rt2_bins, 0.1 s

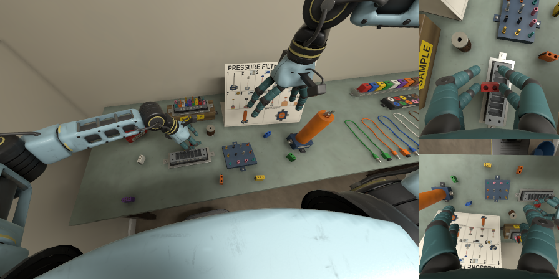R 372 -251 329, 0 0 -100, 0 100 0, 112, tips 19 -66 131, 19 66 131, -19 66 131, -19 -66 131. L 441 -6 104, 7 -47 -88, -99 -13 0, 28, tips 19 22 131, 19 -22 131, -19 -24 132, -19 25 132. Base. Head -11 58. Camera 121 -14 616, 51 -10 -85, -19 -98 0

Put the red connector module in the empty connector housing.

0 128 128 128 128 128 128 0 128 128 128 128 128 128 128 128 128 128 128 128 124 124 126 129 128 124 191 128 128 128 128 128 128 128 128 128 128 128 128 128 128 128 128 128
